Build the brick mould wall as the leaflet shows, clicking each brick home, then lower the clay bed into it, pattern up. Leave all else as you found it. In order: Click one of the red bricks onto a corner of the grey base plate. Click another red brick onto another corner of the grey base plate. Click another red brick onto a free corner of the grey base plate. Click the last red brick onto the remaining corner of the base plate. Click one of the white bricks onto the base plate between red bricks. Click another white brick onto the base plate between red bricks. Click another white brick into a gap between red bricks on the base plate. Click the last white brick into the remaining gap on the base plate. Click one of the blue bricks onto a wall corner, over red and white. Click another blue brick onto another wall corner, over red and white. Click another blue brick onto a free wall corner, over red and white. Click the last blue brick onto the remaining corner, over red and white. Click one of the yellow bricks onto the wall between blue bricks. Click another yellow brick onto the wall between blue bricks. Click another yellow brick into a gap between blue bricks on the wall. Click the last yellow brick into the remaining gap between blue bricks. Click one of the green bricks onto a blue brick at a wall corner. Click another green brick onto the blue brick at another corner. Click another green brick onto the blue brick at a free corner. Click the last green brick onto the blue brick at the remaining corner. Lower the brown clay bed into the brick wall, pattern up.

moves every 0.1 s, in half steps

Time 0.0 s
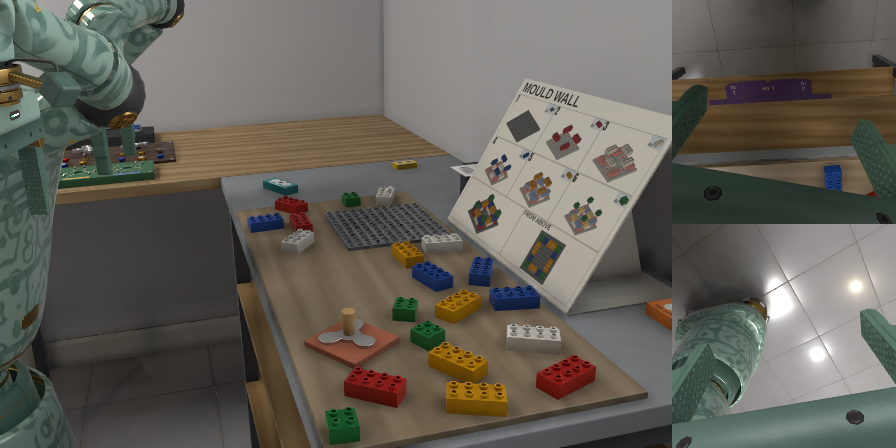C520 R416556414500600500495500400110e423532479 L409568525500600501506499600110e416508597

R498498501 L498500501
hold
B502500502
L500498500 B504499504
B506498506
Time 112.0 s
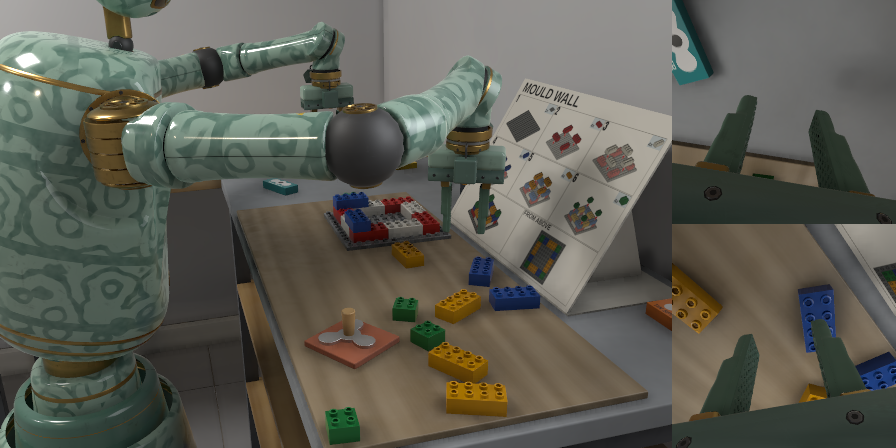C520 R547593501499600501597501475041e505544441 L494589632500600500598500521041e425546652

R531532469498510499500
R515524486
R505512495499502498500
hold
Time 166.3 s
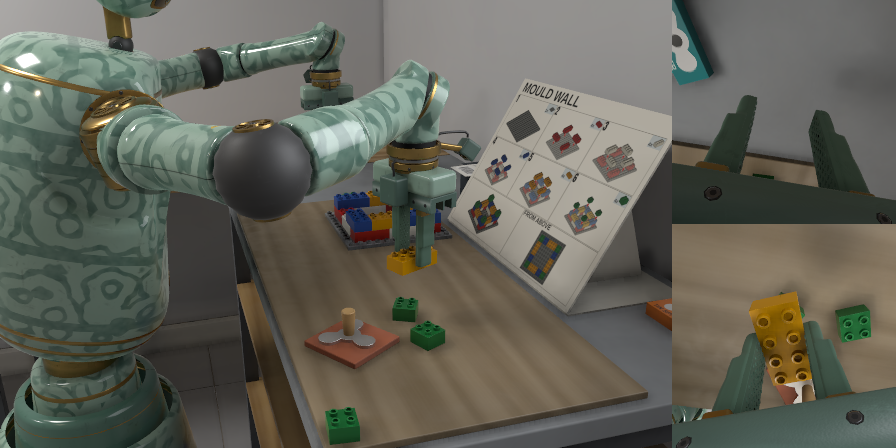C520 R521590470500600500564500423030e481540409 L494589632500600500598500521041e425546652

R478498611502464499500
R478498611502464499500
R477498608502464499500
R477500609502462499500e555478583
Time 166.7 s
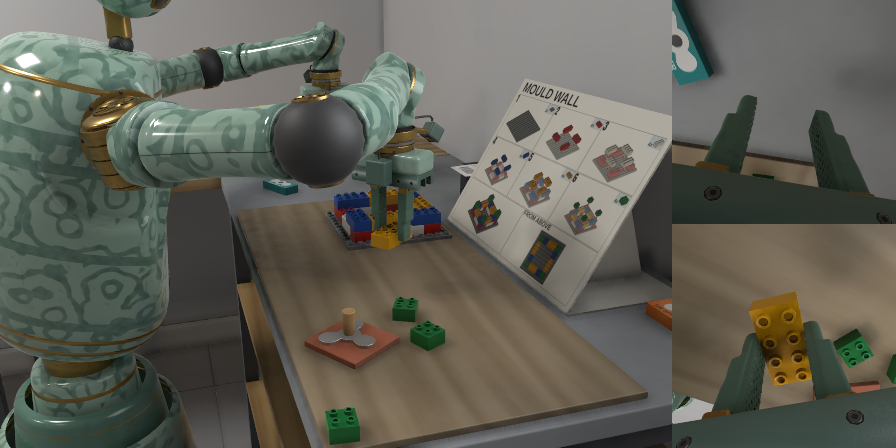C520 R516590493500600500582500443030e494537423 L494589632500600500598500521041e425546652

R479500609502462499500e552484588
R479498609502462499500
R479500609502464499500
R479498609502464499500
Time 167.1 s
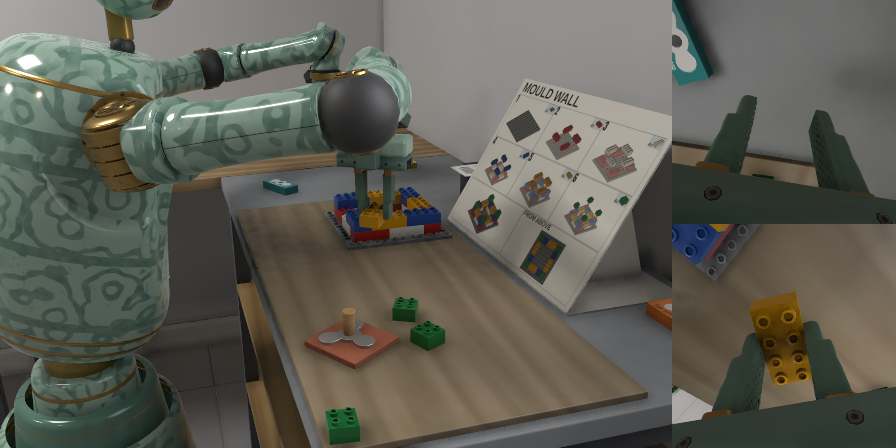C520 R511590516500600500595500468030e504534443 L494589632500600500598500521041e425546652

R477498608502464499500
R477500609502462499500
R479504609502462499500
R480506605502464499500
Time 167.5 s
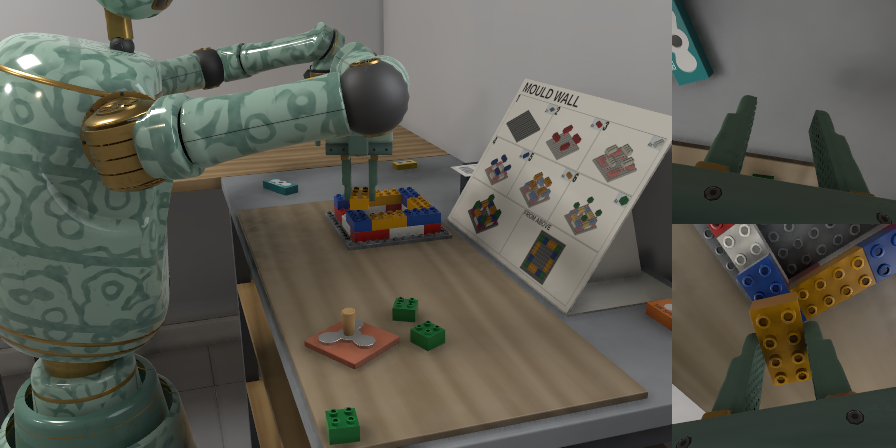C520 R506590539500600500600500495030e509534466 L494589632500600500598500521041e425546652

R482510596502464499500
R487516576502466499500
R491522550502472499500
R495518528502482499500
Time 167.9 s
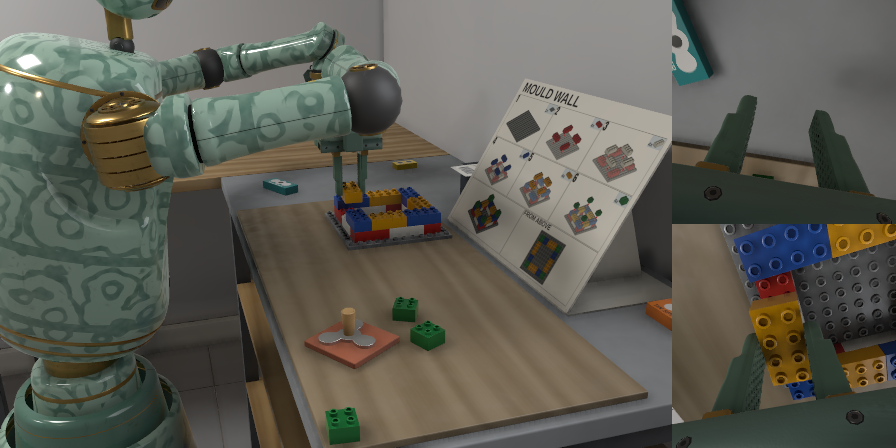C520 R502593555499600500598501520030e508538482 L494589632500600500598500521041e425546652

hold
hold
R499500498
hold
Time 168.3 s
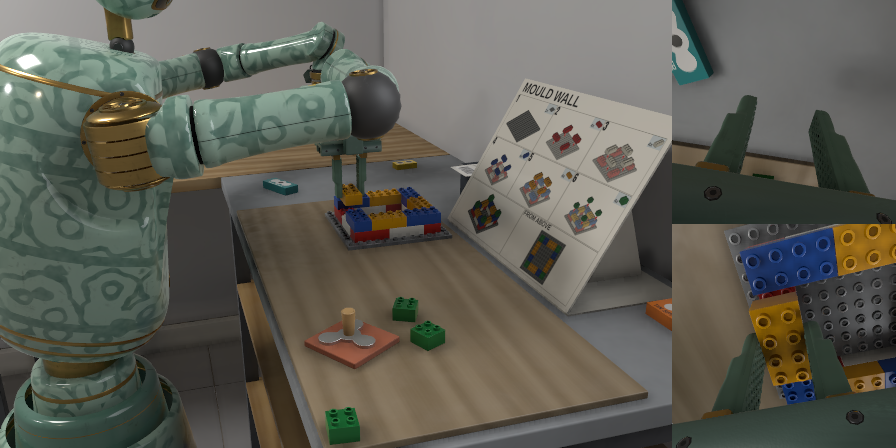C520 R502595557499600501597500523030e508540483 L494589632500600500598500521041e425546652

hold
R499506498491498496500
R499512498484498496500
R498510501487500497500
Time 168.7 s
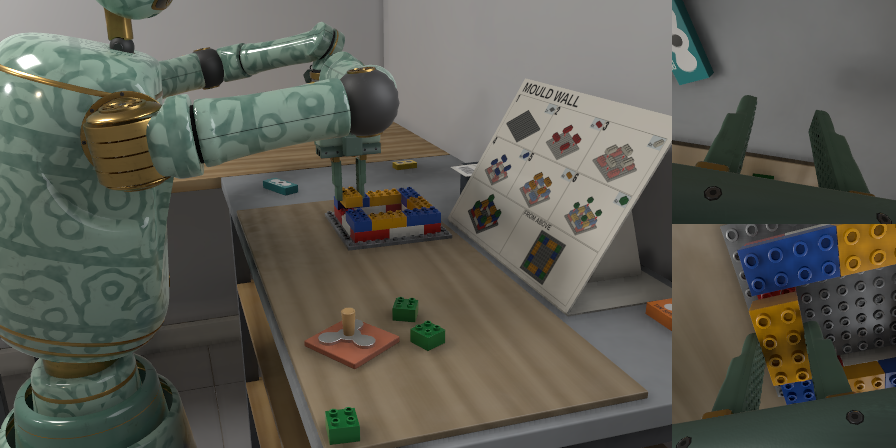C520 R502596557501600495597500523030e508539486 L494589632500600500598500521041e425546652

R498506501
R498504501502500499500
R499502502
R499504502509500502500
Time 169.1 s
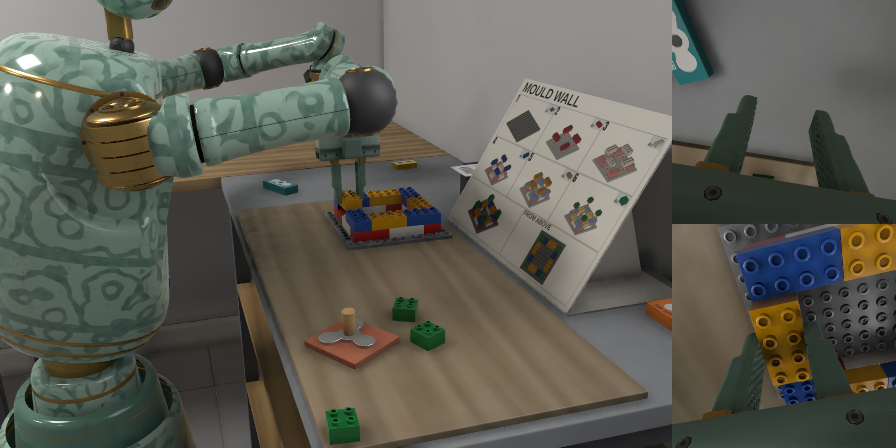C520 R502597557501600494597500523030e507539488 L494589632500600500598500521041e425546652

R498510501513500503500
R498516499
R498516499
R498510499
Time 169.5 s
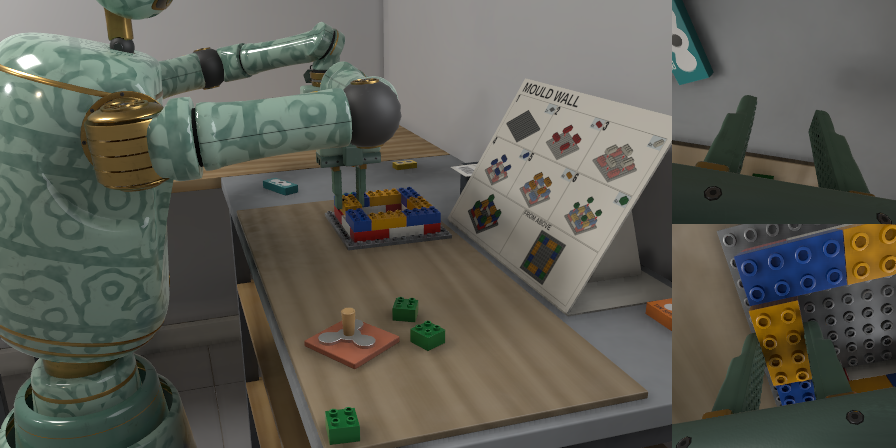C520 R502600557500600499597500523030e508543485 L494589632500600500598500521041e425546652

R499504498
R502502499
R502502499
hold
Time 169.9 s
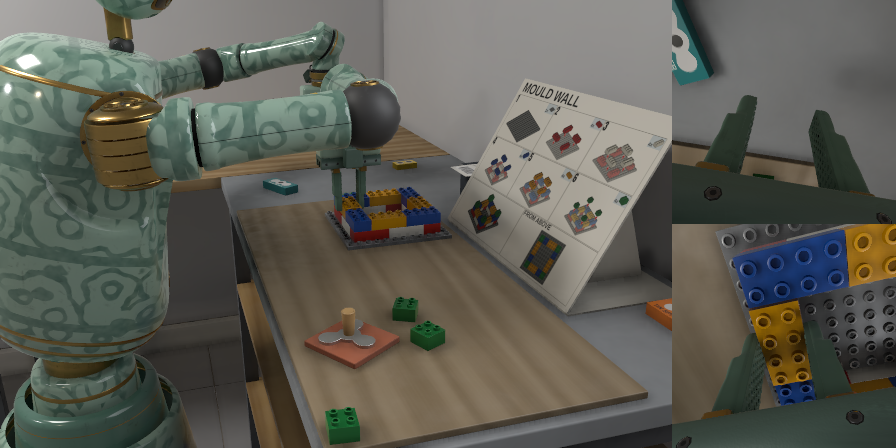C520 R502601557500600499597500523030e508544484 L494588632500600500598500521041e425546652

R500504500
R500508500
R499514498
R499522498
R499530498
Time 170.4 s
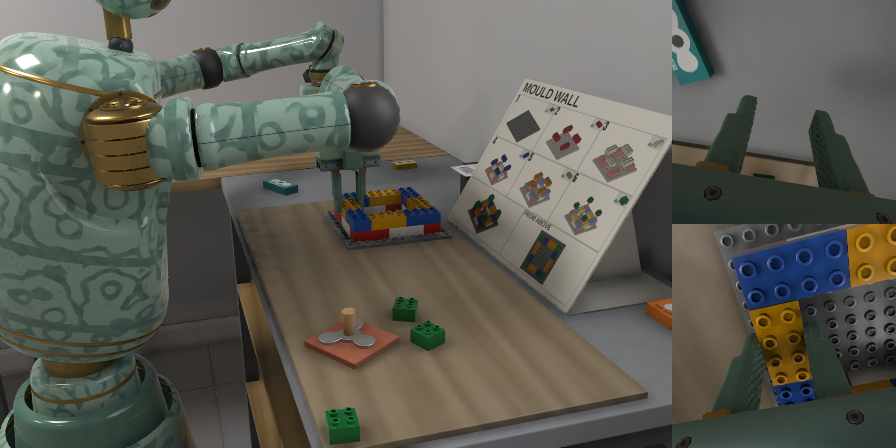C520 R502602557500600500597500523030e508544484 L493588632500600500598500521041e425546652

R499528498
R499524498
R499516498
R499508498
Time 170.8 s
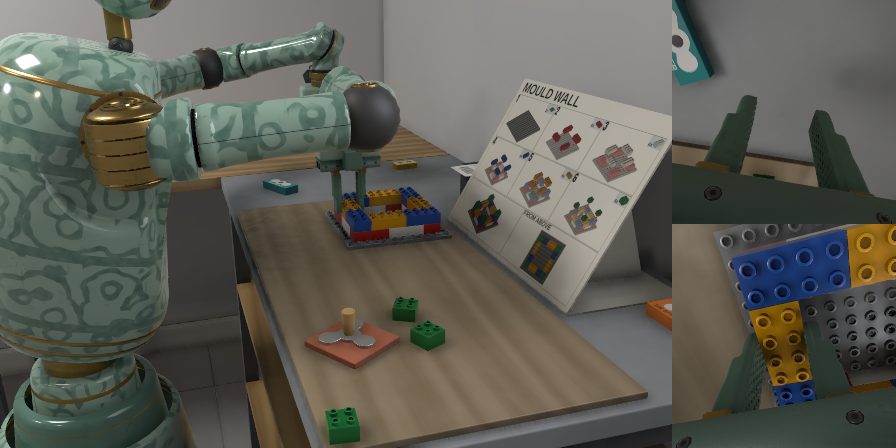C520 R502602557500600500597500523030e508544484 L493589632500600500598500521041e425546652

R499506498
hold
hold
hold
R500504500500500500511
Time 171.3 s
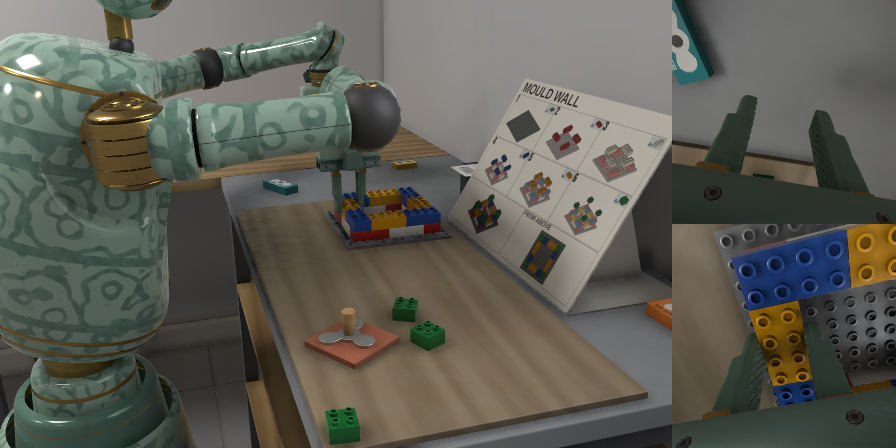C520 R502602557500600500597500523030e508544484 L494588632500600500598500521041e425546652

hold
hold
R498500499
R498496499 L498496501
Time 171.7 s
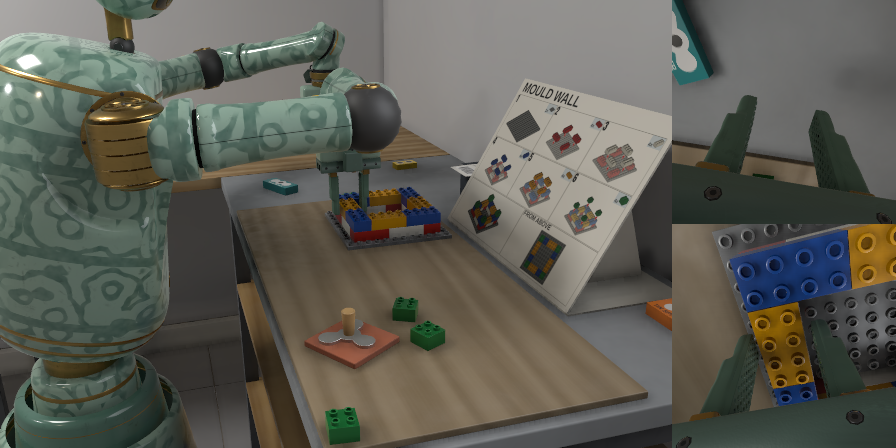C520 R502602557500600500597500523041e508545484 L494588632500600500598500521041e425546652

R500478500 L494490508
R502460506 L487484520
R503454534 L475484538
R505462567500498500500 L469490554
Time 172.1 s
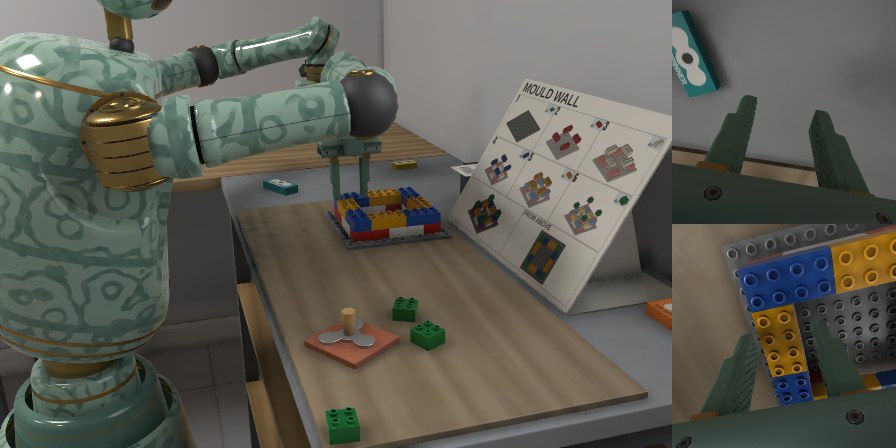C520 R502595562500600500597500523041e507540487 L490586637500600500598500521041e422545654

R509478595 L466498561
R510492607500496500500 L466504559
R509506603 L473508546
R508516593 L482510532
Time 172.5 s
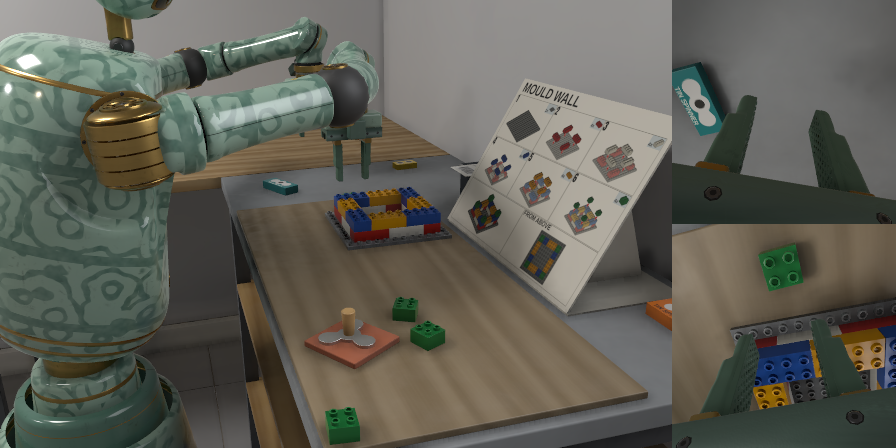C520 R504594583499600499597501525041e499541508 L484587649500600500598500521041e414546657

R507526566501498498500 L490508515
R504530538
R502520516
hold
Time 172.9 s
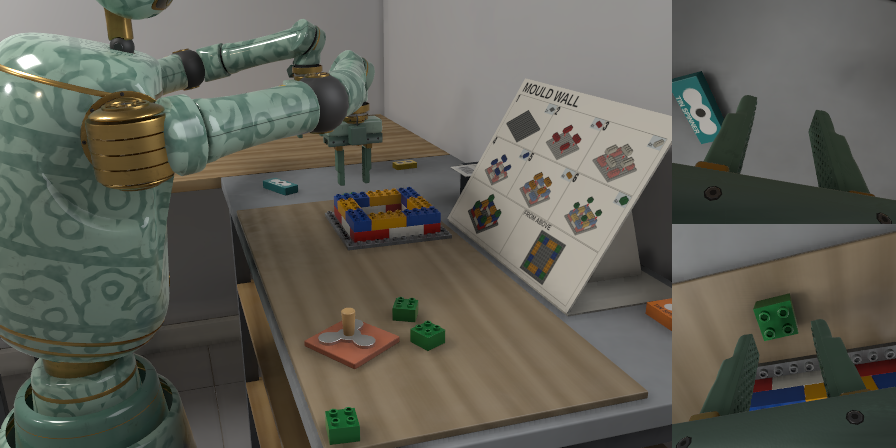C520 R505599591500600499597500526041e491545519 L483588650500600500598500521041e412547658

hold
hold
R494510502500496500500
R488520503
